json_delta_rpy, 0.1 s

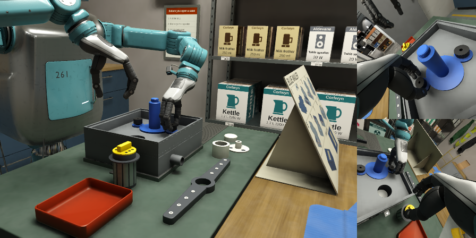R 456 -161 214, 0 0 -100, 86 51 0, 49, tips 15 15 125, 24 79 125, 6 79 125. L 516 30 98, -1 0 -100, -4 100 0, 37, tips 15 -21 124, 24 -73 125, 7 -73 125. Base. Camera 932 -725 348, -45 85 -26, 88 47 3

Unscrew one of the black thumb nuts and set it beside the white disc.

{"left": {"position": {"x": -0.6, "y": -2.8, "z": 1.4}}}
